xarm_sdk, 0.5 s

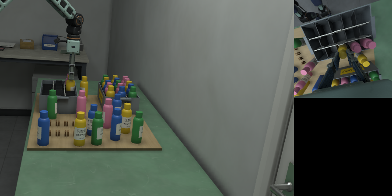R 484 270 172, -1 0 -100, -2 100 0, 27. Base. Camera 425 -1547 609, 24 93 -28, 97 -22 11
arm.set_servo_cartesian([483.6, 270.0, 172.3, 179.8, -0.5, -179.0])
arm.set_gripper_position(166)
base.move(0.0, 0.0, 0.0)

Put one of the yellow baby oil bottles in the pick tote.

arm.set_servo_cartesian([483.2, 269.5, 150.7, 179.8, -0.4, -179.0])
arm.set_gripper_position(0)
base.move(0.1, 0.0, 0.0)
